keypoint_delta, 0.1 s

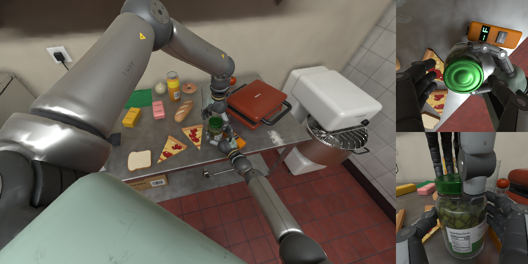R 90 660 541, -44 3 90, 90 0 44, 74, tips 0 -46 145, 23 45 147, 0 46 146, -23 46 146. L 83 601 549, 0 100 0, 69 0 -73, 89, tips 0 54 144, 23 -52 146, 0 -52 146, -23 -53 146. Camera 1522, 0 78 63, 100 0 0

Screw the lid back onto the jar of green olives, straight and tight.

R500498500513499507486499494t500534493i500480498m500478498r500478498 L500500500503499496497499503t500500500i500499500m500499500r500500500
